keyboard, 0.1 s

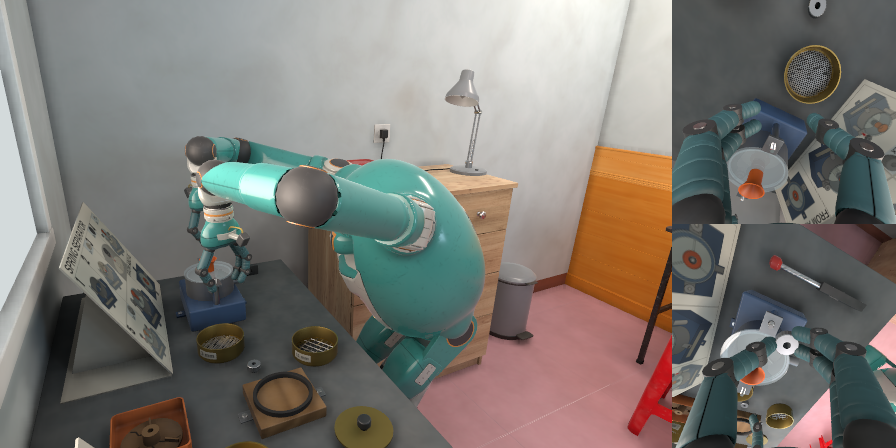R -327 406 1033, 1 100 0, 59 -1 81, 16, tips 0 -16 145, 12 16 146, -12 18 147. L -235 426 837, 2 100 2, -64 3 -77, 51, tips 0 35 145, 12 -33 146, -12 -33 147. Base. Camera 1348, 1 33 95, 100 -2 0

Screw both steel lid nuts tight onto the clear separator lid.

R> a5 f1 s4 q3 x15 L> d12 f10 s19 q4 x1
